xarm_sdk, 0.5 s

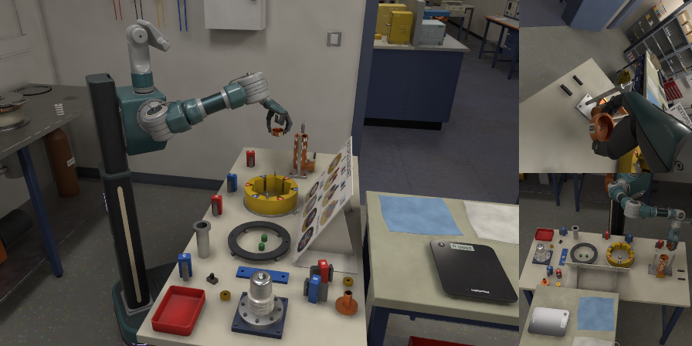R 598 -51 962, -10 -15 -98, 83 -56 0, 51, tips 15 12 124, 24 77 125, 7 79 125, -10 41 57, -21 41 52. Base. Camera -252 -1475 1601, 42 78 -46, 88 -47 0
arm.set_servo_cartesian([598.2, -51.3, 961.9, -180.0, 10.5, 56.2])
arm.set_gripper_position(451)
arm.move_thumb(15.1, 12.4, 124.3)
arm.move_index(24.1, 77.4, 125.1)
arm.move_middle(6.6, 79.3, 125.1)
arm.move_ring(-10.1, 41.3, 57.1)
arm.move_little(-21.4, 40.9, 51.9)
base.move(0.0, 0.0, 0.0)

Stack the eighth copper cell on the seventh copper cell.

arm.set_servo_cartesian([640.0, -129.1, 1012.6, -180.0, 10.7, 50.7])
arm.set_gripper_position(318)
arm.move_thumb(15.9, 31.3, 121.5)
arm.move_index(22.8, 66.9, 123.4)
arm.move_middle(6.4, 70.3, 123.2)
arm.move_ring(-10.3, 41.5, 56.9)
arm.move_little(-21.3, 41.4, 51.4)
